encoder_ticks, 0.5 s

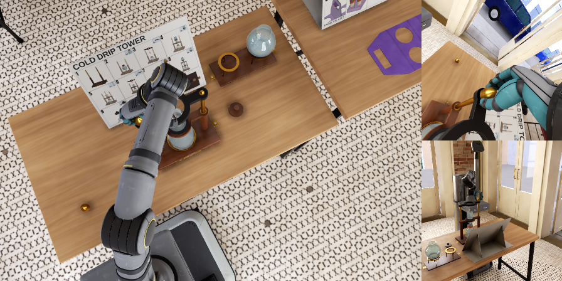R joints 29 30 -14 66 41 98 -111, 456 -186 378, 0 0 -100, 34 94 0, 22, tips 13 21 104, 18 55 106, 3 55 106. Torso joints 572. Base. Camera 134 -228 1210, 21 -12 -97, -48 -88 0
2381,2393,1892,2800,2519,3167,784,22,13,21,104,18,55,106,3,55,106,572,0,0,2048

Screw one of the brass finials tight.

2273,2141,1828,3143,2488,2731,1229,3,15,42,98,17,41,101,4,47,102,572,0,0,2048
